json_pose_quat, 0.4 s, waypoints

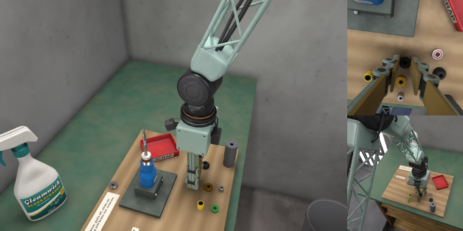R 675 -88 49, 0 0 -100, 0 -100 0, 25. Camera 555 454 727, 25 -74 -62, -95 -32 0
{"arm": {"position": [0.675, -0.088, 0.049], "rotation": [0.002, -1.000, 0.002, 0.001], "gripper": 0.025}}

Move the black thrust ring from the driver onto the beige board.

{"arm": {"position": [0.676, -0.088, 0.048], "rotation": [0.002, -1.000, -0.002, 0.002], "gripper": 0.044}}
